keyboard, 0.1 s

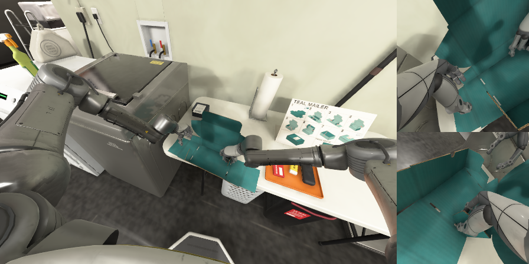R 192 703 428, 20 98 7, -90 16 41, 0, tips 17 42 134, 23 57 131, 4 52 125, -11 113 132. L -77 614 523, 4 100 -4, -52 -1 -85, 59, tips 12 -14 134, 25 -89 136, 6 -89 136, -11 -89 131. Base. Head 11 46. Camera 1467, 0 72 69, 100 0 0

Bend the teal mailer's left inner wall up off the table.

L> a9 w14 k1 q1 j2
